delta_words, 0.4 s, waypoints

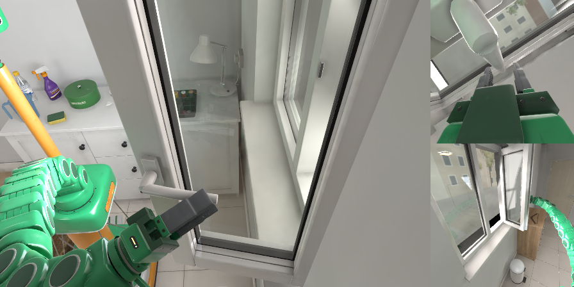R -40 395 261, 85 -26 46, -6 -91 -40, 47. Camera 1906, -4 71 70, 100 6 0

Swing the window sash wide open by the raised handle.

R left 4 near 2 tipaway 0 open 10
